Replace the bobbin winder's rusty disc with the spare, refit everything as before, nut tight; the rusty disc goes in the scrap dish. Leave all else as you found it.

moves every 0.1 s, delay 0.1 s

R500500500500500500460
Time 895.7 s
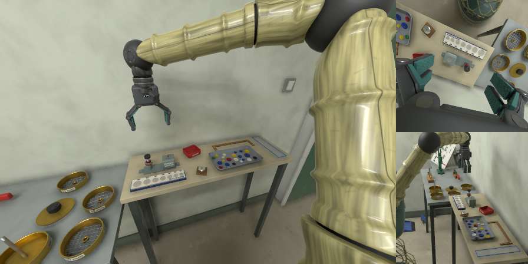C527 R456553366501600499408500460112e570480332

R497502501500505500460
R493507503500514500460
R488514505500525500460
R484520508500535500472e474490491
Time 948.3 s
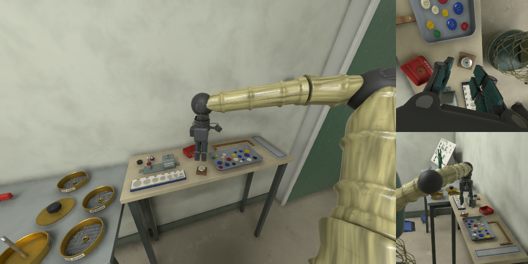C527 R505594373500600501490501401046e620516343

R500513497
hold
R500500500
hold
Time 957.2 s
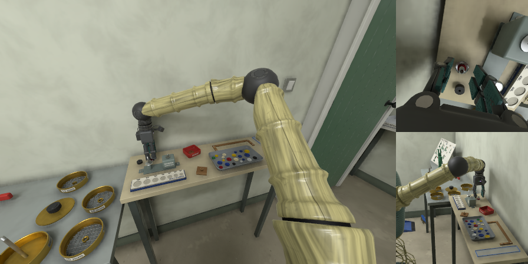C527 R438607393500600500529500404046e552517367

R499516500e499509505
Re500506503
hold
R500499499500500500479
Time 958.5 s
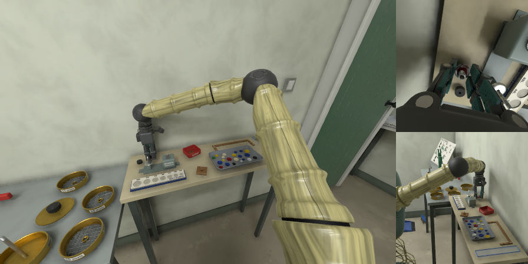C527 R438606393500600500529500404031e551517367

R501459494e507486491
R502460488e507484490
R503470479e508484489
R504482472e509486490
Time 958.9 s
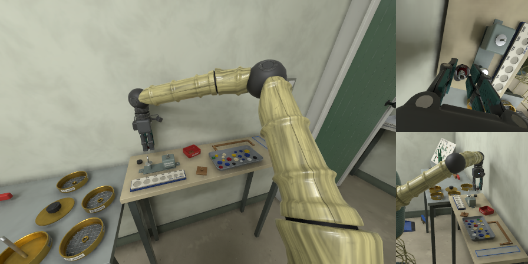C527 R439589389500600500529500404031e554511363

R506494468500500500500e510489492
R506501469e509492494
R504506477e505497497
R502508487
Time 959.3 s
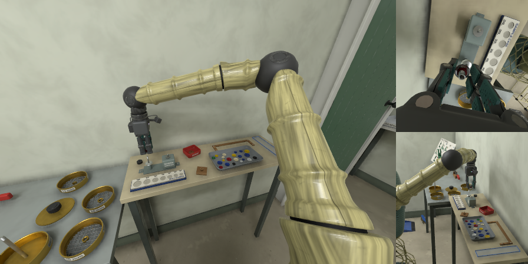C527 R441587376500600501529501404031e558506360

R500506495
hold
R500500499
hold
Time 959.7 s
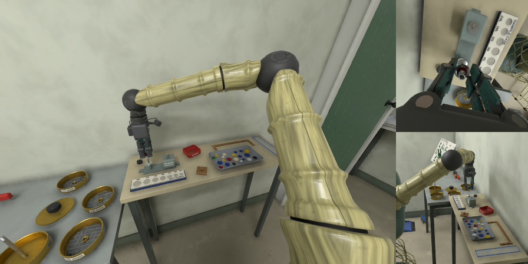C527 R441589374500600500529500404031e559506360

hold
R500502500
R499505500
R499506500
R500505500
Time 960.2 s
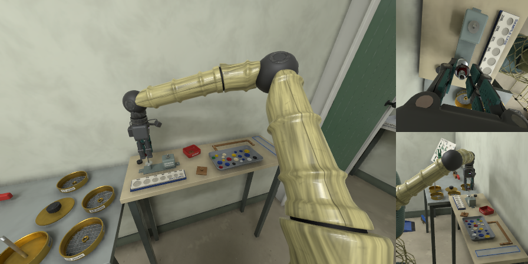C527 R441590374500600500529500404031e558506360

R500504499
R500504499
hold
hold
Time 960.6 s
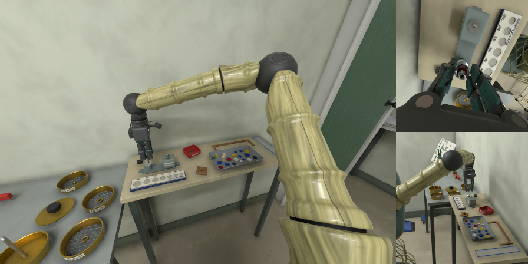C527 R441592374500600500529500404030e558506360

hold
R500505500
R500509500
R500512500
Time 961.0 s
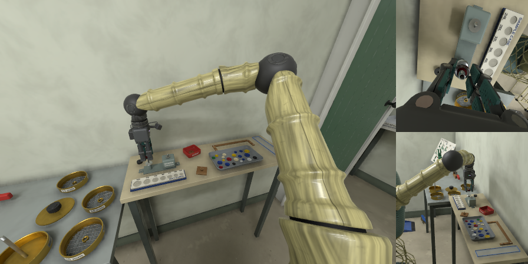C527 R441594374500600500529500404030e558507360

R500512500
R500511499e498506505
R499510499
R500509500
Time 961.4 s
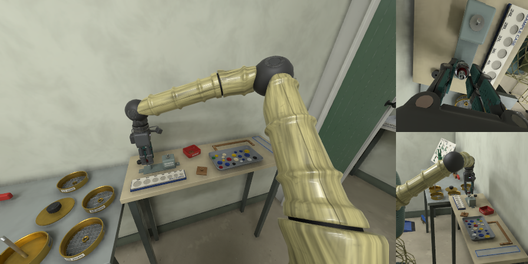C527 R441599374500600500529500404030e557509362

R500506500
hold
hold
R500501500500500500515
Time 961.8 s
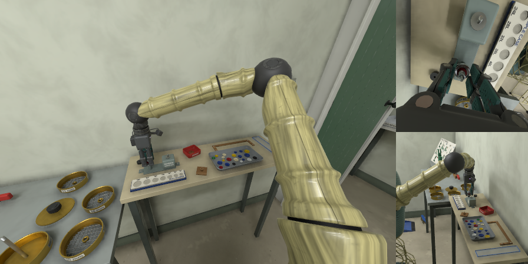C527 R441601374500600500529500404030e557510362

hold
hold
hold
R500495499
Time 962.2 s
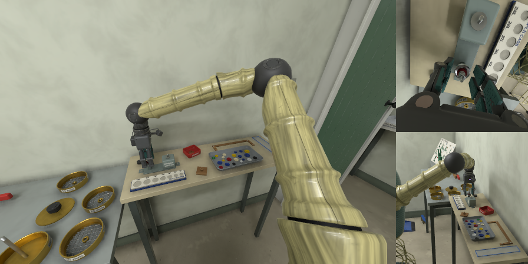C527 R441601374500600500529500404046e557510363

R500488499
R500481500
R499476500
R494475503500495500500e498497497
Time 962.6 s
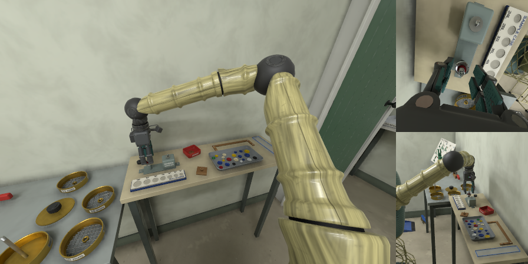C527 R441595374500600500529500404046e557508361

R484478509500487500500e489504503
R473489517500479500500e477512509
R464501523500472499500e466519514
R467517521500473499496e467524516
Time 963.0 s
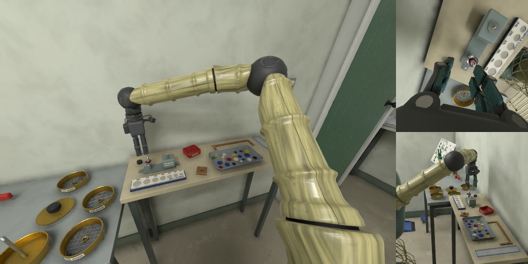C527 R433588379500600500550500413046e553509362

R476533515500480500500e476525514
R488538508501489501500e487521511
R496531503e495515508
R499520500
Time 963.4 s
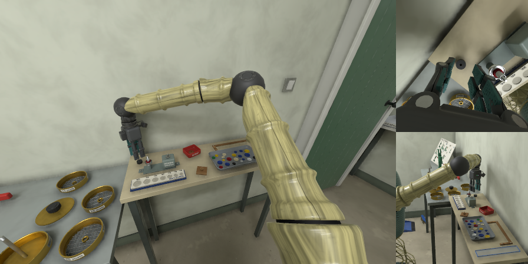C527 R424600384500600500570500429042e542519368

R500509499500500500500
hold
hold
hold
R500507501
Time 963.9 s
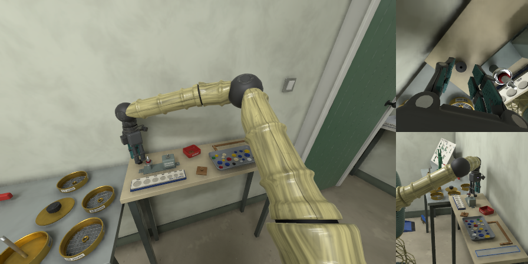C527 R424604384500600500570500429042e541521369

R499514502
R499516502
R500514501
R500508500
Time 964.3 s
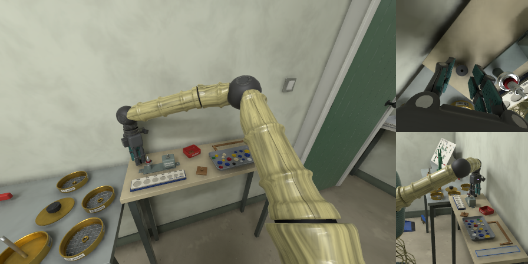C527 R424609385500600500570500429042e540522370

R500503500
hold
R500500499501500500473
hold
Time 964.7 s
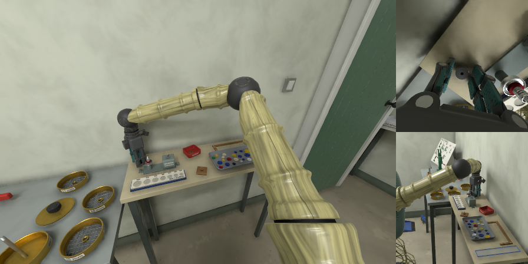C527 R424611385500600500570500429042e540523370

hold
hold
hold
hold
R500489500e502499500
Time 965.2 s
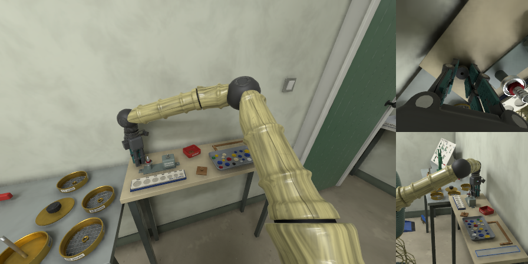C527 R424611385500600500570500429025e540523370

R500477500
R501465499500498500500
R502458498500494500500e506487493
R505459496500483500500e511492496
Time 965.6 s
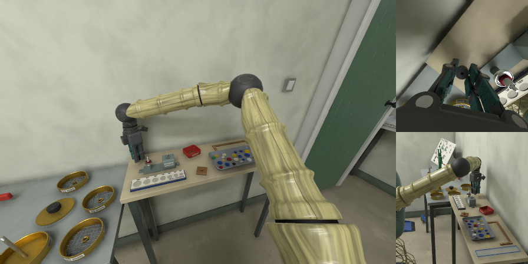C527 R424603385500600501571500430025e541520368

R509468494500472499500e513497499
R512479493500465499500e515502502
R512486492500461499500e516507504
R512493492499460500500e516511506
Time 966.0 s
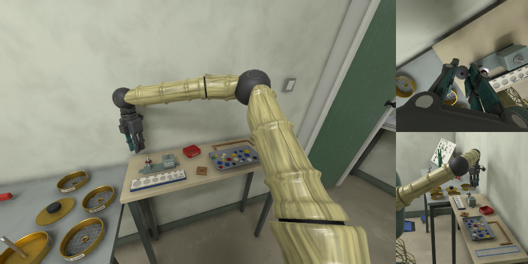C527 R428588383500600501592500460025e547518368

R513497491499460500500e515511506
R513499492500461499500e514511506
R512499491501461499500e513512506
R512501491500460500500e513513506
